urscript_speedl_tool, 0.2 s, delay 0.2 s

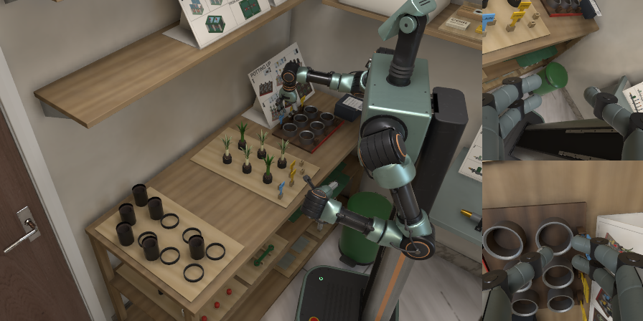R 216 1265 1743, 0 99 10, -78 -7 62, 19, tips 0 -19 146, 12 17 147, -12 17 147. L 296 1156 1132, 29 53 79, 79 -60 11, 44, tips 0 31 145, 12 -30 147, -12 -30 147. Base. Camera 1409, 0 67 74, 100 0 0

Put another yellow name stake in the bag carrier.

speedl(in_tool([0.000, 0.000, 0.000, 0.00, 0.00, 0.00]), a=5) # right
rq_move(216) # right
set_thumb([0.000, 0.000, 0.000]) # right
set_index([0.000, 0.000, 0.000]) # right
set_middle([0.000, 0.000, 0.000]) # right
speedl(in_tool([0.000, 0.000, 0.000, 0.00, 0.00, 0.00]), a=5) # left
rq_move(165) # left
set_thumb([0.000, 0.000, 0.000]) # left
set_index([0.000, 0.000, 0.000]) # left
set_middle([0.000, 0.000, 0.000]) # left
set_base([0.000, 0.000, 0.00])
